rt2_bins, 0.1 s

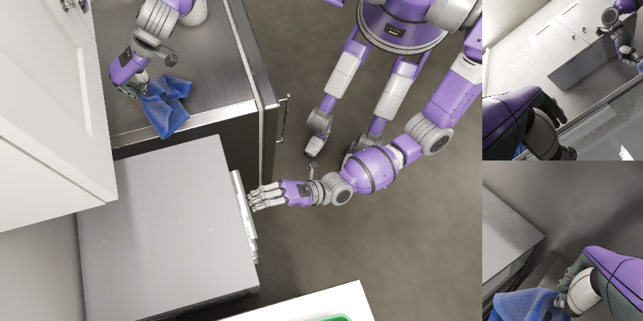R 547 -482 118, 2 -2 -100, 78 -63 3, 0, tips 15 37 124, 21 50 125, 4 47 125, -12 47 122. L 617 -110 2, 68 -68 -27, -20 19 -96, 40, tips 15 -19 125, 21 -74 125, 4 -75 125, -12 -75 122. Camera 813 10 865, -29 -22 -93, -50 87 -5

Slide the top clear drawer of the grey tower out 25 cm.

0 127 137 144 126 126 131 255 128 128 128 128 128 128 128 128 128 128 128 128 131 125 128 128 128 128 149 128 128 128 128 128 128 128 128 128 128 128 128
